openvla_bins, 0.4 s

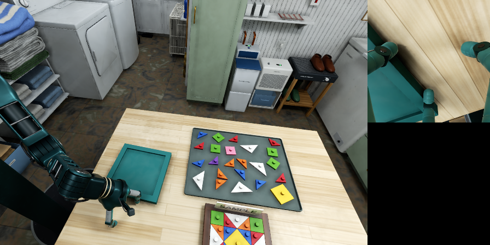R -231 307 673, -3 69 72, -95 21 -25, 97, tips 0 -56 153, 50 29 152, -49 28 153. Base. Camera 732, 4 -69 -73

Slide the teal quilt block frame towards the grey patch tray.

141 96 159 128 128 128 178 128 127 128 128 128 128 127 129 128 128 128 128
